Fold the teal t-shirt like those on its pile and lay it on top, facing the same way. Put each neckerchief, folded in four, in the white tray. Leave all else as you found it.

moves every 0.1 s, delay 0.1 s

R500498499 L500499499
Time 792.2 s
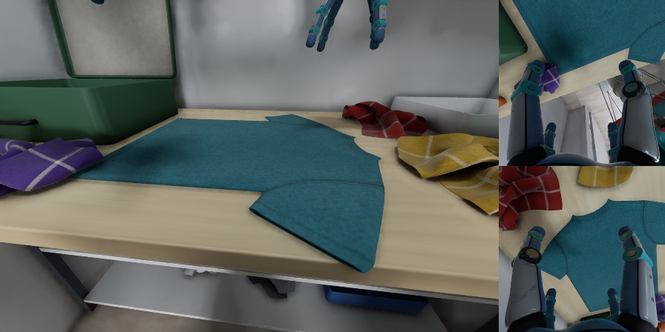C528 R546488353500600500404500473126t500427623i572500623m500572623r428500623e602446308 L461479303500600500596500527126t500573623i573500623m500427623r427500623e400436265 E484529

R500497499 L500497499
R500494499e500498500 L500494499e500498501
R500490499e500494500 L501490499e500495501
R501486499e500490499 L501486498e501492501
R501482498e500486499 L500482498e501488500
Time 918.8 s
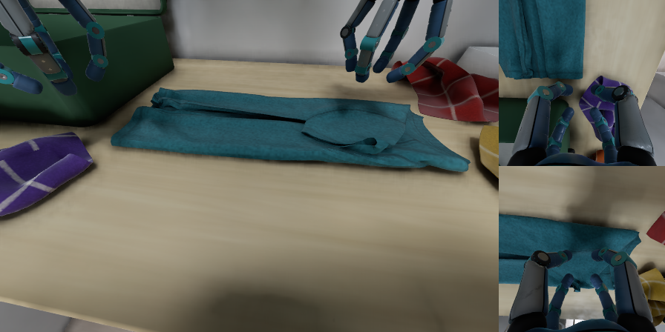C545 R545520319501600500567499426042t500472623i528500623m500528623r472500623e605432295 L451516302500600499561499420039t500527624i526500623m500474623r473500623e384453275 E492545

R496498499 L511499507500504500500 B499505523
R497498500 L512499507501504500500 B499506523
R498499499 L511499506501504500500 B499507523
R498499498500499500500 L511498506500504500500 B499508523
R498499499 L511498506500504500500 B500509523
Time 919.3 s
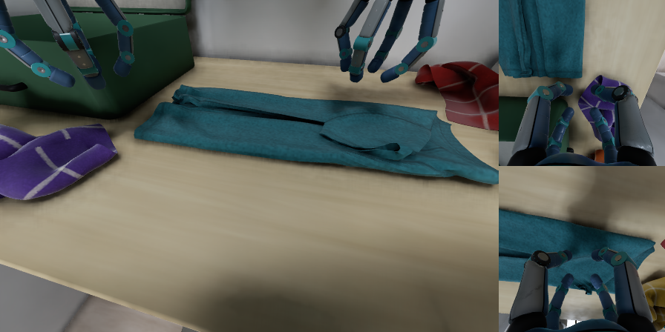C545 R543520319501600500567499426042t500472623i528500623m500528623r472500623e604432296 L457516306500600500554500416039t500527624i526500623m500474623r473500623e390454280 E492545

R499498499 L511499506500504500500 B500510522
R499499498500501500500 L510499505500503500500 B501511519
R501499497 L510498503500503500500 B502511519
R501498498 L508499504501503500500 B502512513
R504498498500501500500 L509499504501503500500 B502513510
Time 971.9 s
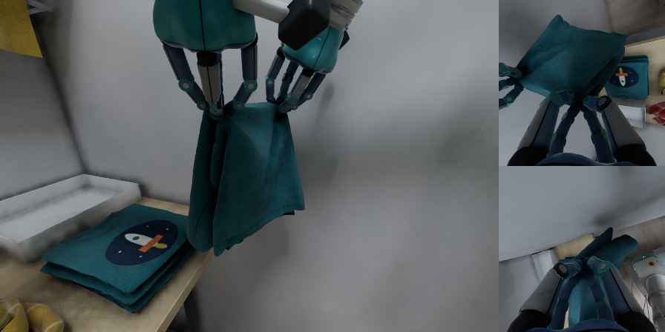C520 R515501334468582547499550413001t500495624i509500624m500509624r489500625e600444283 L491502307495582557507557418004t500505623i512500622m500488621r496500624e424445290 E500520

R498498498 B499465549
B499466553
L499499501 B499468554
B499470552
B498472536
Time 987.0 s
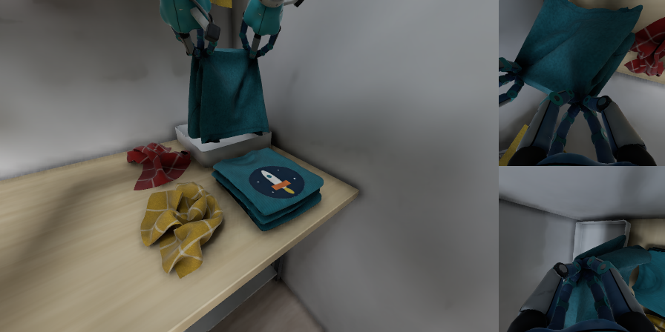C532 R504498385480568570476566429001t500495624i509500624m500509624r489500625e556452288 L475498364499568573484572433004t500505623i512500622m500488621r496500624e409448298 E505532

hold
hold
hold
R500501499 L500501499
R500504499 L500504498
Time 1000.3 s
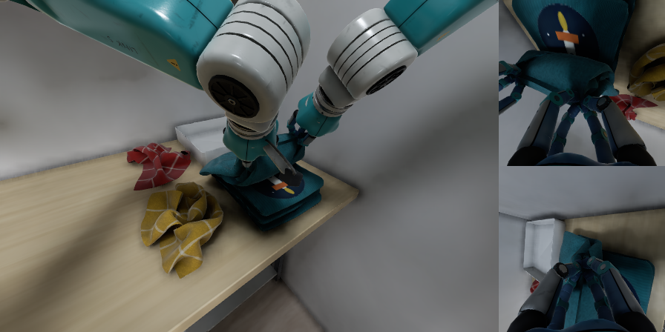C532 R530538348492572569481567428001t500495624i509500624m500509624r489500624e583450287 L501538327500572570483569429004t500505623i512500622m500488621r496500624e436474304 E505532

R490484512 L491484513
R490483512501500501500 L490484513501500500500
R490484512 L489484512
R491484512 L490484512501500500500
R490483512500499501500 L491483512
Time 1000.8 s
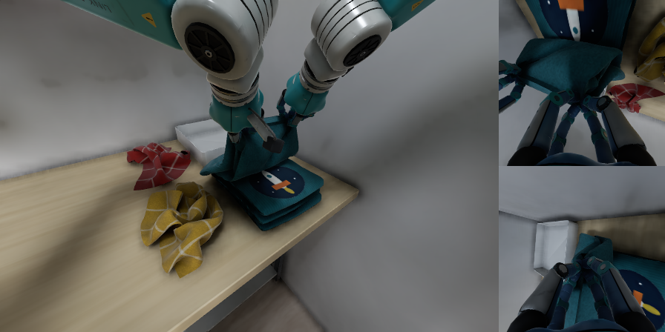C532 R525530356491571570480568429001t500495624i509500624m500509624r489500624e578446287 L496530335500571570483569430004t500505623i512500622m500488621r496500624e429468304 E505532

R490483513e489493499 L490483513
R490484513501500501500e487493499 L490484513
R490484513501500501500 L489484513
R490484513500500501500 L489484513
R490483512 L490484512
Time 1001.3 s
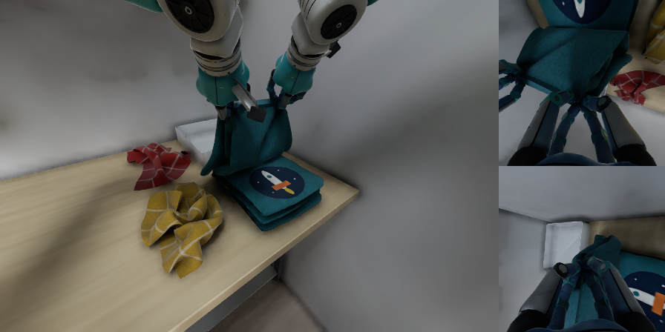C532 R520522363489570570479567429001t500495624i509500624m500509624r489500624e572443287 L491522342500571571483570430004t500505623i512500622m500488621r496500624e422462303 E505532

R491482511500499501500 L491483511
R492482511 L491482511
R493482510 L493482509
R493481508500500501500 L493481508
R494479507 L494479507
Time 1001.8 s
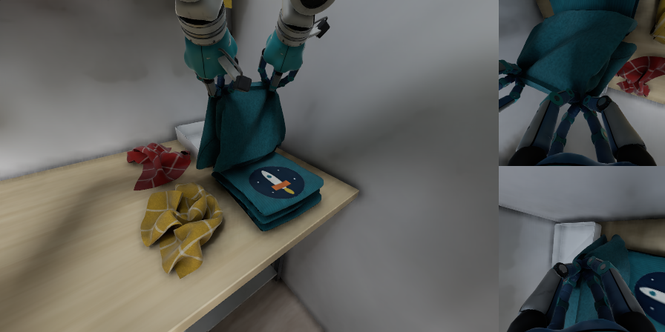C532 R515513370488571570479567429001t500495624i509500624m500509624r489500624e568442287 L486513349500571571483570430004t500505623i512500622m500488621r496500624e417457302 E505532

R495476506500499502500 L495476506
R495474505 L495474505
R495473505500499501500 L494474505
R495476503500500501500 L495475503
R496478502500500502500 L496479502
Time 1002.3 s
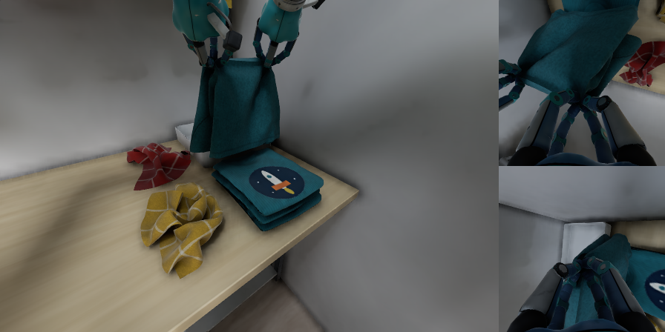C532 R512501373485571569478566428001t500495624i509500624m500509624r489500624e567440286 L483501352500571571483570430004t500505623i512500622m500488621r496500624e413450300 E505532

R498484500499500501500 L497484500
R499489497e498494498 L499489497499499500500
R499492492498500499500e499491496 L500492492497499500500
R501493486498500498500 L502493486497500500500
R504495480497500498500 L503494480497500500500
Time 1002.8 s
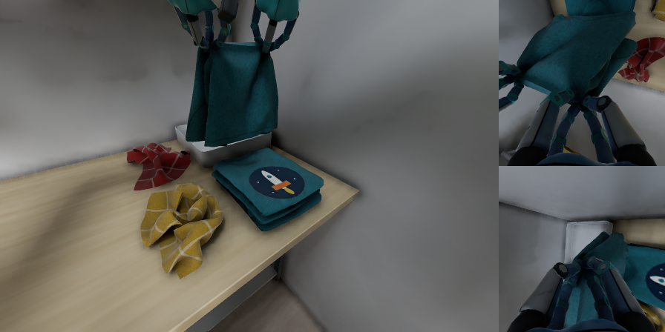C532 R511494372485572567478564426001t500495624i509500624m500509624r489500624e567436285 L482494351499573569484568428004t500505623i512500622m500488621r496500624e412446298 E505532

R505495477497501498500 L505495477497500500500
R506496475498501498500 L506496476498500500500
R506497475498500499500 L506497475498500500500
R505498479498500499500 L505498479498500500500
R504498485 L504498484498500500500
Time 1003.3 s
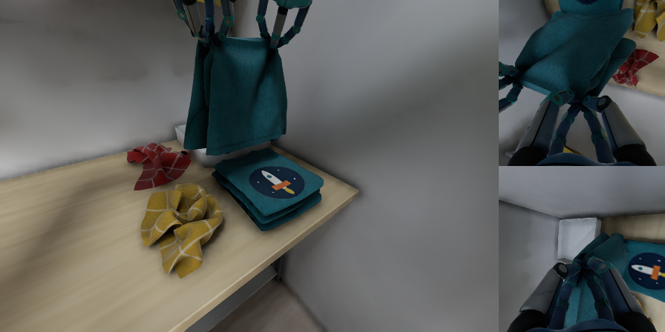C532 R514493360487576564479561424001t500495624i509500624m500509624r489500624e572428281 L485493339499576565484564425004t500505623i512500622m500488621r496500624e413443298 E505532

R502498492499500499500 L502498491
hold
hold
hold
L500499499
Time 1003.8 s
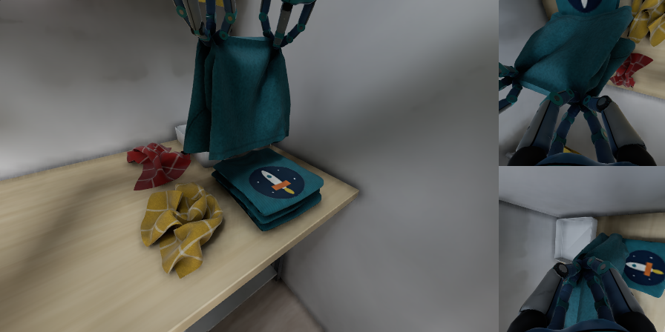C532 R515493357488577563480561423001t500495624i509500624m500509624r489500624e573426279 L485493336499577564484563424004t500505623i512500622m500488621r496500624e414442298 E505532

hold
hold
hold
hold
B492500500
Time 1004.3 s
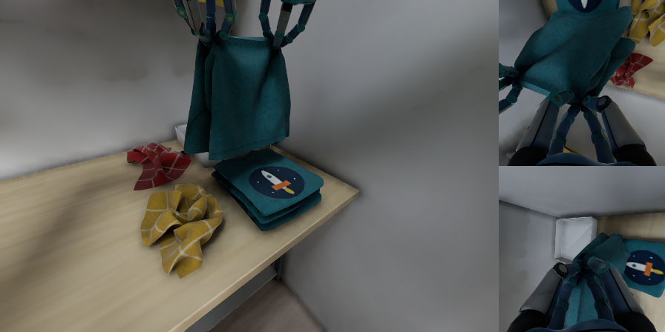C532 R515493357488577563480560423001t500495624i509500624m500509624r489500624e573426279 L486493336499577564484563424004t500505623i512500622m500488621r496500624e414443298 E505532

B478500500
B464500500
B454500500
B449500500
B451500499
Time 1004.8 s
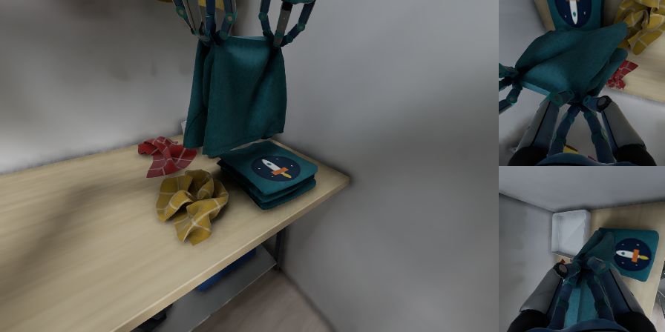C532 R515492357488576563480561423001t500495624i509500624m500509624r489500624e574426282 L486493336499576564484563424004t500505623i512500622m500488621r496500624e414443301 E505532

B458500499
B471500499
R500499500 B487500500
B496500505
B500500514
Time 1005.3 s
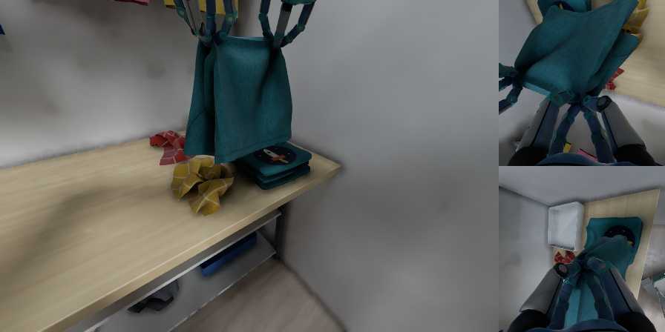C532 R515493357488576563480561423001t500495624i509500624m500509624r489500624e573426280 L486493336499576564484563425004t500505623i512500622m500488621r496500624e414443299 E505532

B501500526
R498496496 L498497496 B502501535
B503502543
R499500501 B504504552
L499500501 B505505561
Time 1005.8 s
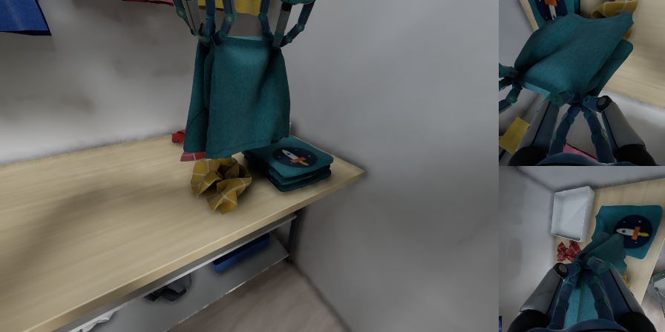C532 R515493357488577563480561423001t500495624i509500624m500509624r489500624e574426278 L485493336499577564484563424003t500505623i512500622m500488621r496500624e415443300 E505532

B505507563
R499498499 B505510562
B504513565
B503515565
B503517569
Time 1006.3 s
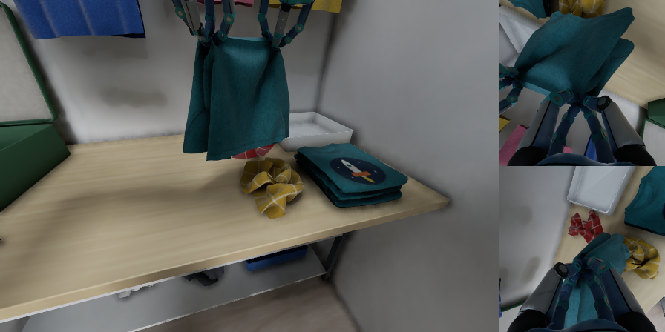C532 R514493357488577563480560423001t500495624i509500624m500509624r489500624e574426277 L485493336499577564484563424003t500505623i512500622m500488621r496500624e416443300 E505532

B503521568
B502524561
R500499500 B502527555
L500498499 B502530549
B501533543
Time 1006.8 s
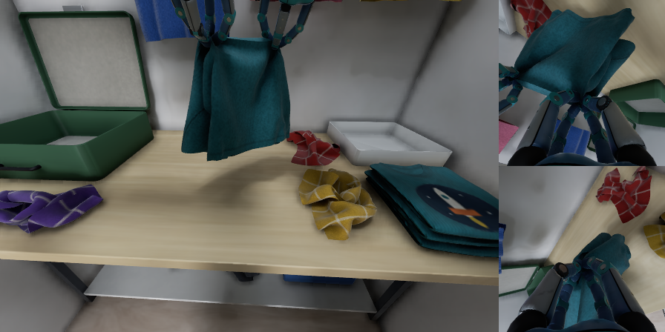C532 R514493357488577563480560423001t500494624i509500624m500509624r489500624e574426277 L485493336499577564484563424003t500505623i512500622m500488621r496500624e415443300 E505532

B500536535
B500538533
L501498498 B500540529
B501541527
B501542524
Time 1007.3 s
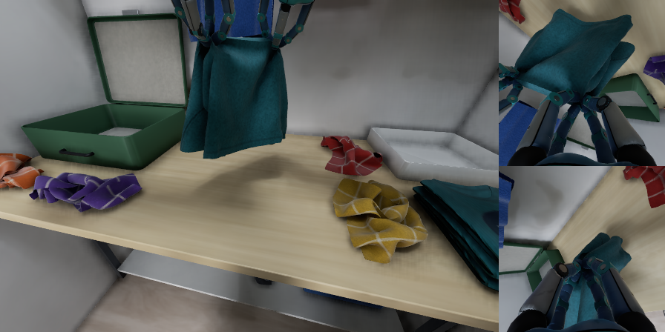C532 R514493357489577563480560423001t500494624i509500624m500509624r489500624e573426278 L485493336499577564484563424003t500505623i512500622m500488621r496500624e414443298 E505532

B502543514
hold
R501498498
hold
hold
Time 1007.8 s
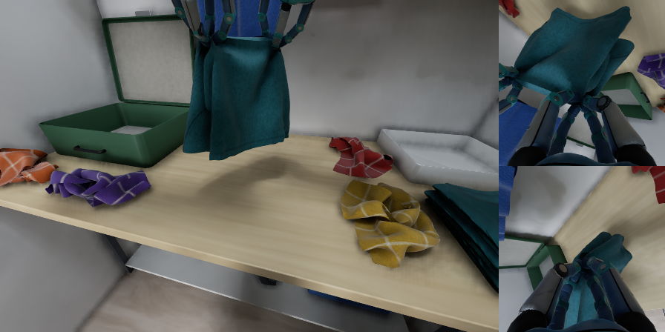C532 R514493357488577563480560423001t500494624i509500624m500509624r489500624e573426279 L485493336499577564484563424003t500505623i512500622m500488621r496500625e414443298 E505532

hold
hold
hold
hold
hold
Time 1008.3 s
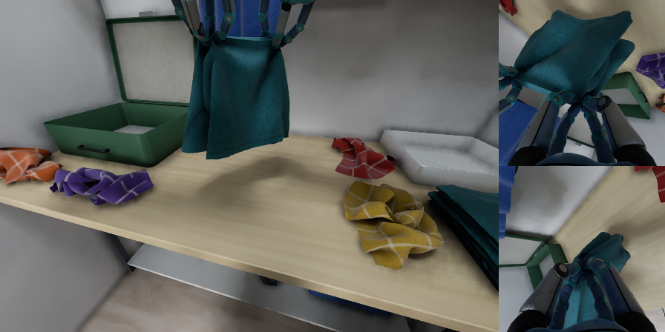C532 R514493357488577563480561423001t500494624i509500624m500509624r489500624e573426279 L485493336499577564484563424003t500505623i512500622m500488621r496500625e414443298 E505532

B500500500 E499502
E492513
E482528
R506498500500501500500 L504499500500501500500 E478535
R508501502 L506500503 E483526
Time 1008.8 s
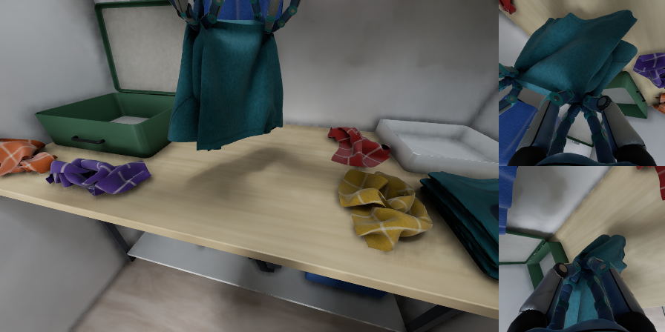C536 R509491358486577563483561422001t500494624i509500624m500509624r489500624e571424283 L481491336497577564487563424003t500505623i512500622m500488621r496500625e411441294 E503536

R501498498
R495496496 L497496495
R495497498 L496498497
R498500501500499500500 L498500500500499500500
hold
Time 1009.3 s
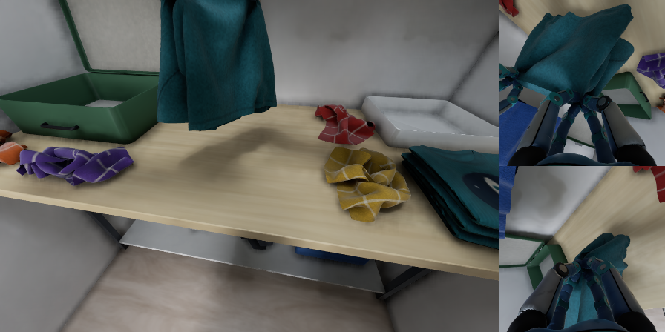C540 R503490359483577562486560421001t500494624i509500624m500509624r489500624e568423287 L476490335494577564490563423003t500505623i512500622m500488621r496500624e408440291 E500540

hold
hold
hold
R503499495499502500500 L501498499499502501500
R505499489498504501500 L502498498497504502500
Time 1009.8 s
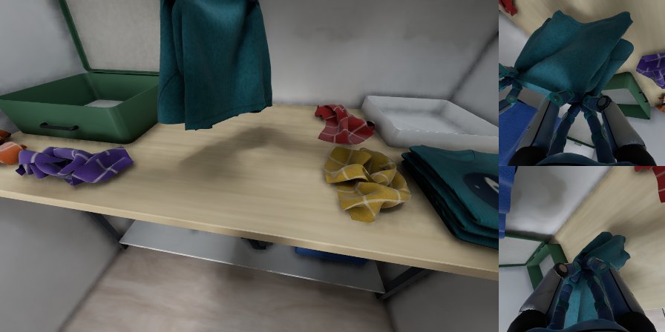C540 R503490359483577562486560421001t500494624i509500624m500509624r489500624e568423287 L476490335494577564490563423003t500505623i512500622m500488621r496500625e408440291 E500540

R508498483496506501500 L503498496496506502500
R510498480494508502500 L504499495495508503500
R511500477493509502500 L504500493494509504500
R512501475493510502500 L505501492493510504500
R512502473493511502500 L505501490493510504500
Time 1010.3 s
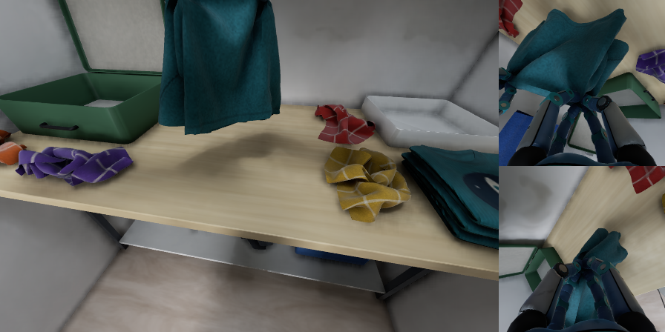C540 R508491349489582556473552419001t500494624i509500624m500509624r489500624e571419284 L478491333498582557475555420003t500505623i512500622m500488621r496500624e408439291 E500540

R511502473492511502500 L505502489493510504500
R510503474492511503500 L504503489493511504500
R509503475492511503500e504492494 L504504488493511504500
R508504475492510502500 L504504487493510504500
R508504475493510502500 L503504485492510505500
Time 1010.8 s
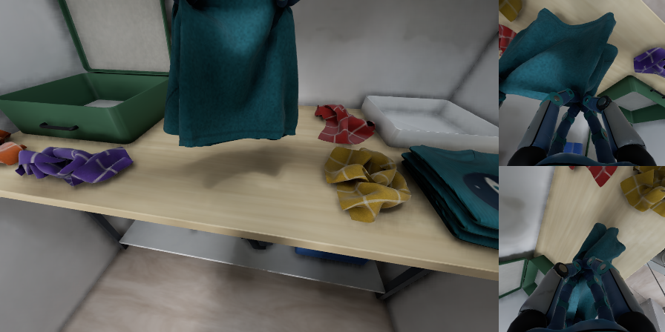C540 R514493334495589545454538420001t500495624i509500624m500509624r489500624e575415281 L480493327501589545455541421003t500505623i511500622m500488621r496500624e408439291 E500540

R507505475493511502500 L503505485492510505500
R506505475492511502500 L503505485493511504500
R505505475492511502500 L502505485493511504500
R504506475492510502500 L502505484493510504500
R503506476492510502500 L503506484493509504500
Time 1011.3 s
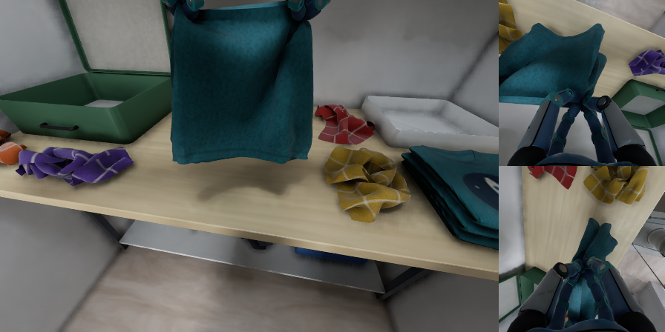C540 R518497321500594533437525427001t500494624i508500624m500509624r489500624e578413279 L482497319501595532437526427003t500505623i511500622m500488621r496500624e409440292 E500540

R503507476492509502500 L503506483492508503500
R501508473491505501500 L502507479491505502500
R500509471490501501500 L501509474490502501500
R500510471489500500500 L500511471490500500500
R500511472489500500500 L499512471489500500500
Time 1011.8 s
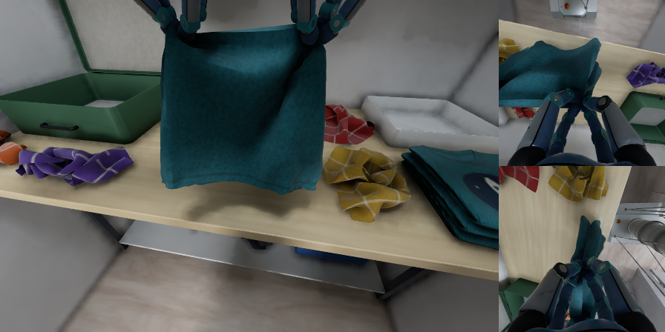C540 R518502306500599516429511430001t500495624i509500624m500509624r489500624e579413279 L483502307500599516429511431003t500505623i511500622m500488621r496500624e410443293 E500540

R499513478489500500500 L499513476489500500500
R500514485490500500500 L500514483490500500500
R500517496494500500500 L500516494494500500500
R500519505 L500519505497500500500
R500520512499500500500 L500521513e503512503
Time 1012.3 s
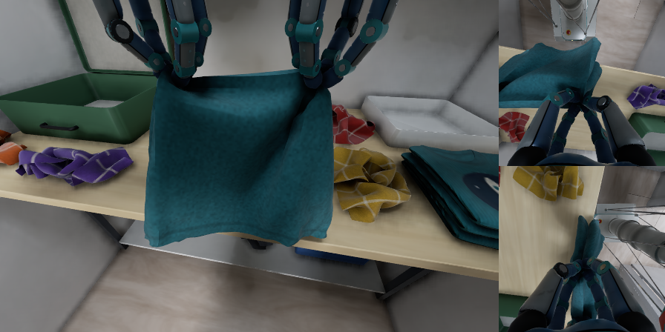C540 R518511298500600500429501430001t500495624i509500624m500509624r489500624e579419283 L482511298500600500429500430003t500505623i511500622m500489621r496500624e410449295 E500540

R500521517 L500521517e504512503
R501521518 L499521518501500500500e501512502
R500519518501500500500e493513508 L499520518502500500500
R499517518502500500500 L499518518
R500517519503500500500 L500516518502500500500
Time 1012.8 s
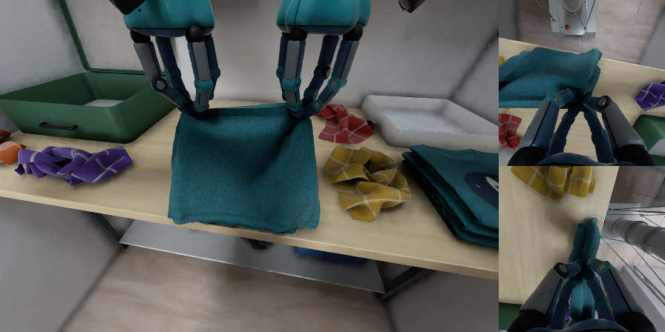C540 R518522308500600500429500430001t500495624i508500624m500509624r489500624e576428289 L482522308500600501429500430003t500505623i511500622m500489621r496500624e411456296 E500540

R501518519503500500500 L500517518502500500500
R501516520 L500516520503500500500
R500515519502500500500 L499516520503500500500
R500515519503500500500 L499515520
R500515520 L500515519502500500500
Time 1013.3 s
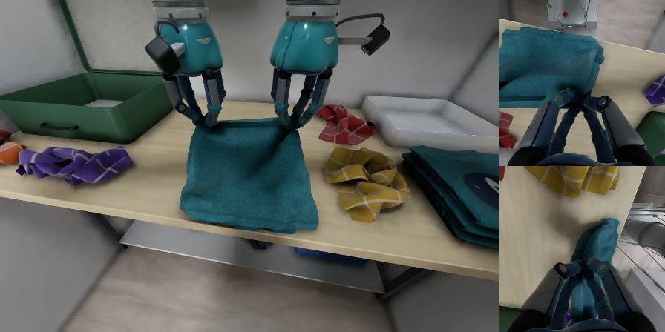C540 R518533319500600504429503430001t500495624i508500624m500509624r489500624e573436293 L482533319500600504429503430003t500505623i511500622m500489621r496500624e414462297 E500540

R500516520502500501500 L500516519503500500500
R500516520503500501500 L500516519503500500500
R500516519504500500500 L500516519503500500500
R500515519504500500500 L500516519503500500500
R500515519503500500500 L499515519504500500500
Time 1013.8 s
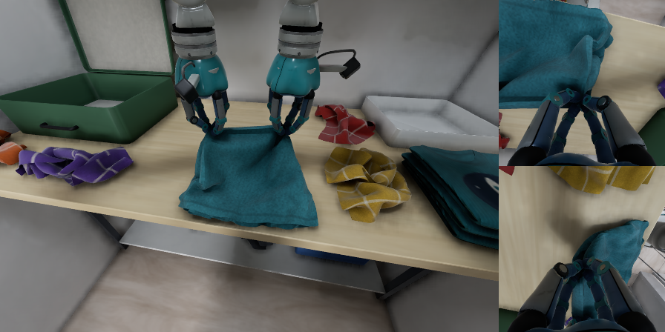C540 R518542331500600509429507430001t500495624i508500624m500509624r489500624e570445296 L482542331500600509429506430003t500505623i511500622m500489621r496500624e418468298 E500540

R500516520503500500500 L499516519504500500500
R500516519503500500500 L500516520503500500500
R501516519503500500500 L500515519503500500500
R501516519504500500500 L500515519504500500500
R500516520504500500500 L500516519504500500500
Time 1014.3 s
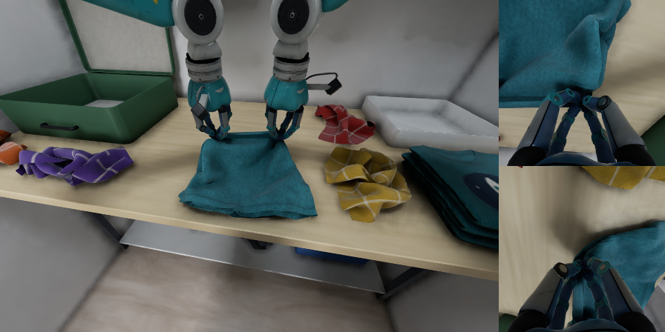C540 R519552342500599514429510430001t500495624i508500624m500509624r489500624e566456298 L482552342500599514429510430003t500505623i511500622m500489621r496500624e423475298 E500540

R500515519503500500500 L499516519503500500500
R500516519503500500500 L499516519503500500500
R500516519503500500500 L500516519503500500500
R500514518503500500500 L500515518503500500500
R500512515503500500500 L500513515503500500500
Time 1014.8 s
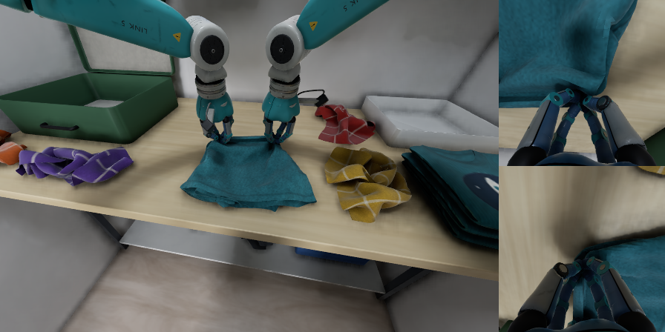C540 R518562353500598520429514431001t500495624i508500624m500509624r489500624e561469298 L483562353500598520429514431003t500505623i511500622m500489621r496500624e431482297 E500540

R500510512 L500509511
R500507508502500500500 L499506508
R500502504 L499502504501500501500
hold
L500498499501500500500
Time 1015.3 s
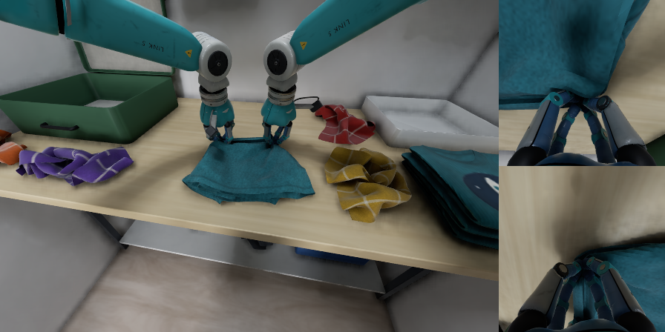C540 R518566358500597522429516431001t500495624i508500624m500509624r489500624e557477296 L482566358500598522429515431003t500505623i511500622m500489621r496500624e438487296 E500540

hold
L500499500
L500499500
hold
hold
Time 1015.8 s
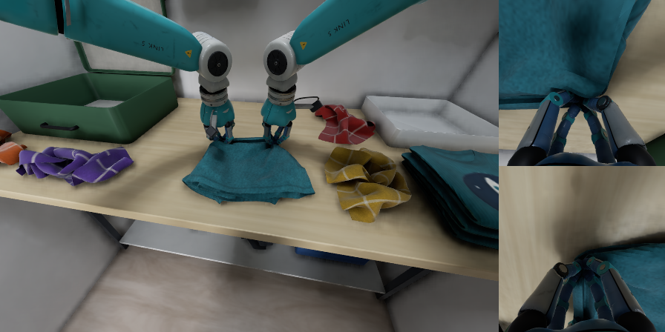C540 R518566358500597523429516431001t500495624i508500624m500509624r489500624e557477296 L483566358500597522429516431003t500505623i511500622m500489621r496500624e437487296 E500540

Lr537500461
Rt500525480i468500471m500466471r535500470 Lt500477482i469500475m500527479r532500469
Rt500508492i486500488m500484488r517500487 Lt500494493i485500490m500513492r512500487
Rt500490498i506500498m500505498r497500497 Lt500510499i503500499m500496501r491500497
Rt500485500i512500500m500510499r491500499 Lt500514500i508500501m500492502r485500499
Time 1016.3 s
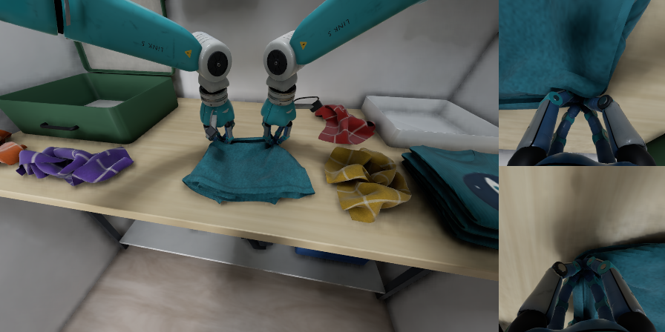C540 R518566358500597523429516431003t500494623i508500623m500510623r488500624e557477296 L482566358500597522429516431005t500506622i512500622m500488620r494500623e437487296 E500540

Rt500485500i513500501m500512500r490500500 Lt500515502i509500502m500491503r484500500
R500499499t500492501 Lm500492503r487500501
Rt500498500i504500501m500504501r497500501 Lt500503501i503500501m500497501r495500501
Rt500501500i501500500m500500501 Lt500499500m500501500r500500501
Ri499500500r501500500 Lt500498499i497500499m500504499r502500500
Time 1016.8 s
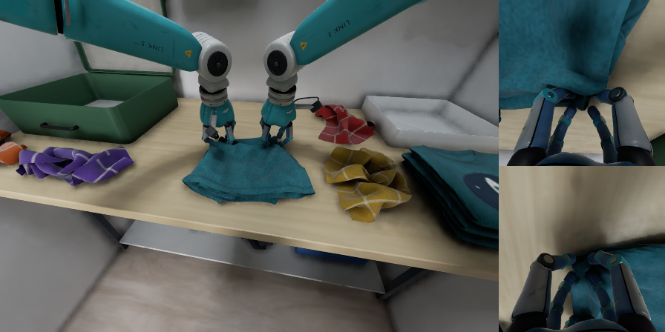C540 R519566358500597523429516431029t500479623i521500623m500521623r479500623e557477296 L482566358500597522429516431029t500521623i520500623m500479624r478500623e437487296 E500540

Lt500494498i492500497m500509497r507500497
Lt500494497i491500496m500509496r508500496
Lt500496499i495500498m500506498r505500498
Lt500499500i499500500m500501500r501500500
Lt500501501i502500501m500498501r498500501
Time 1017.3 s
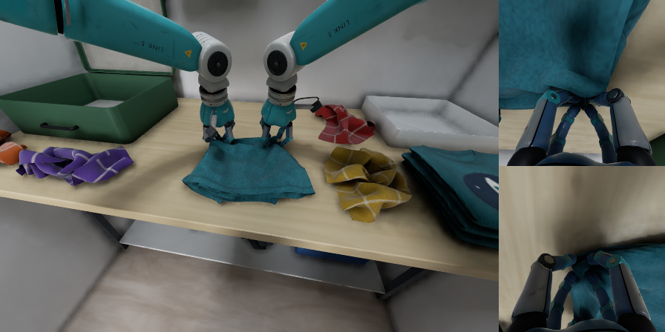C540 R519566358500597523429516431027t500480623i520500623m500520623r480500623e557477296 L482566358500597522429516431014t500515621i512500620m500488621r485500620e437487296 E500540

Lr498500501
Lt500501501i502500501m500498501r498500501
Lt500501501r498500501
Li502500501m500498501
R500496499 L500496499500499500500
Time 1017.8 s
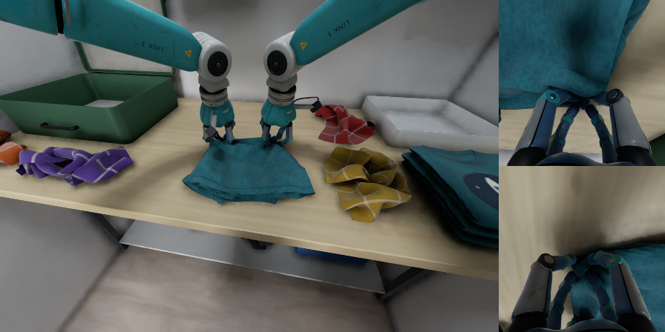C540 R518566358500597523429516431027t500480623i520500623m500520623r480500623e557477296 L482566358500597522429516431018t500517623i514500621m500485622r483500622e437487296 E500540

R500490499 L500490499500496499500i501500501r499500501
R500484499 L500484499499492498500
R500480499 L500481499499489497500
R501481499499498500500t500493500i507500500m500507500r494500500 L500481499499486497500t500501500i501500500m500499500r499500500
R501486498498494499500 L500485499498483497500t500505501i505500501m500495501r496500501
